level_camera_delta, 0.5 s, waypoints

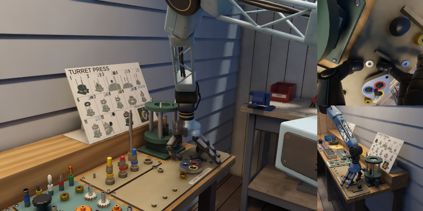R 122 483 1046, 4 100 -1, 98 -4 -17, 31, tips 0 -29 158, 30 125 157, 0 26 160, -30 125 157. Camera 488, 0 24 97, 100 -2 0

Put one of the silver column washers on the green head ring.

R500501500500500500489t500505500i500500500m500493500r500501500
